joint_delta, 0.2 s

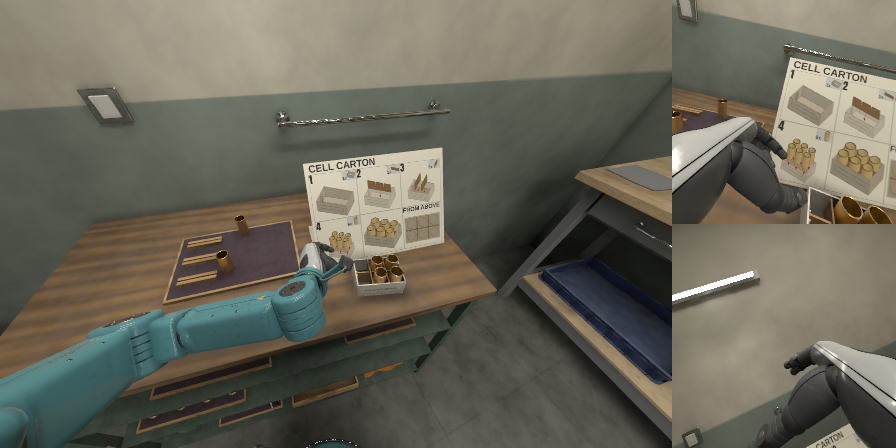R joints 106 31 -47 128 -134 78 -56, 426 3 592, 34 90 -26, 91 -25 34, 96, tips 15 -12 123, 21 106 124, 4 106 125. L joints 43 27 -68 124 -14 -92 135, 499 57 121, 59 -53 -61, -67 -74 0, 31, tips 15 -16 124, 15 -78 126, 6 -44 74. Torso joints 303. Base. Camera 153 12 545, 73 10 -67, 14 -99 0

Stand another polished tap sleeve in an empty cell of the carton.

R502499500499501501500500 L485628536560559575494501t500500500i500500500m500500500 B500500500
